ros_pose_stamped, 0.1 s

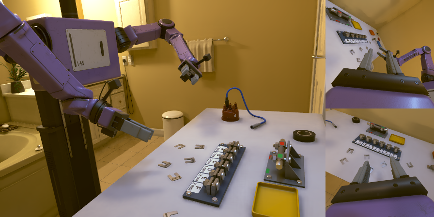R 491 -198 107, 84 27 -46, 43 -85 30, 58. L 483 131 211, 38 -92 -10, -59 -32 74, 40. Camera 827 -672 328, -49 83 -26, 87 49 -9
right_pose: {position: {x: 0.4910, y: -0.1978, z: 0.1074}, orientation: {x: 0.811, y: 0.272, z: 0.518, w: 0.009}}
right_gripper: {position: 0.0581}
left_pose: {position: {x: 0.4832, y: 0.1312, z: 0.2113}, orientation: {x: 0.730, y: -0.127, z: 0.358, w: 0.568}}
left_gripper: {position: 0.0399}

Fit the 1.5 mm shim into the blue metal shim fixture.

right_pose: {position: {x: 0.5067, y: -0.1481, z: 0.1001}, orientation: {x: 0.845, y: 0.308, z: 0.435, w: -0.038}}
right_gripper: {position: 0.0551}
left_pose: {position: {x: 0.4898, y: 0.1122, z: 0.1991}, orientation: {x: 0.734, y: -0.081, z: 0.304, w: 0.602}}
left_gripper: {position: 0.0339}
